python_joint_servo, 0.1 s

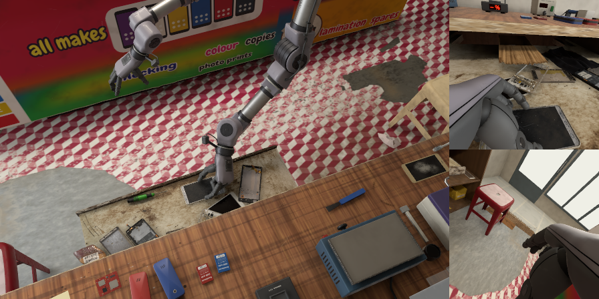R joints 33 -17 45 154 44 -162, 623 27 103, 0 0 -100, 100 0 0, 96, tips 15 -12 123, 26 105 124, 5 106 125, -16 106 122, -40 102 103. L joints 10 13 40 -56 -29 154, 509 484 14, 63 -2 -78, 5 -100 6, 37, tips 16 -10 125, 23 -79 126, 5 -44 68, -12 -41 61, -27 -39 55. Torso joints 583. Base. Camera 702 1049 1220, -22 -48 -85, -92 39 2
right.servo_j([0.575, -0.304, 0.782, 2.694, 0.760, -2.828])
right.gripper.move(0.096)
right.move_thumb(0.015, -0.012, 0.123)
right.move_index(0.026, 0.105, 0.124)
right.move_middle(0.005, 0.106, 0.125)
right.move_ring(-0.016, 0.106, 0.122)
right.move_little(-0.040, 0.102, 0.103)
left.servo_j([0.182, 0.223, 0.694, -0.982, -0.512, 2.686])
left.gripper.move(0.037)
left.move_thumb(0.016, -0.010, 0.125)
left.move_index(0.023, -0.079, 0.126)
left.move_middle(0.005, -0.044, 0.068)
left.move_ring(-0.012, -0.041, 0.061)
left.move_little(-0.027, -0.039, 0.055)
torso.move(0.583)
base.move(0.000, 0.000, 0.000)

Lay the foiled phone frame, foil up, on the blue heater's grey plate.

right.servo_j([0.573, -0.303, 0.787, 2.695, 0.762, -2.831])
left.servo_j([0.182, 0.221, 0.688, -0.992, -0.512, 2.694])
left.gripper.move(0.022)
left.move_thumb(0.016, -0.026, 0.123)
left.move_index(0.022, -0.063, 0.123)
left.move_middle(0.005, -0.044, 0.065)
left.move_ring(-0.012, -0.042, 0.058)
left.move_little(-0.027, -0.039, 0.053)
